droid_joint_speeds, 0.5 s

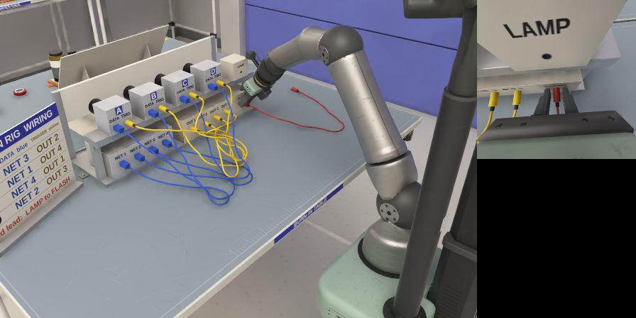R joints 6 31 -19 91 45 31 -53, 695 -180 63, 61 1 -79, 1 -100 -1, 23. Torso joints 408. Base. Camera -270 861 752, 58 -60 -54, -73 -68 -2

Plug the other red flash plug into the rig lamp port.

[0.11, -0.10, -0.04, 0.01, -0.04, 0.12, -0.03, 0.79, 0.000, 0.000, 0.000, 0.000]
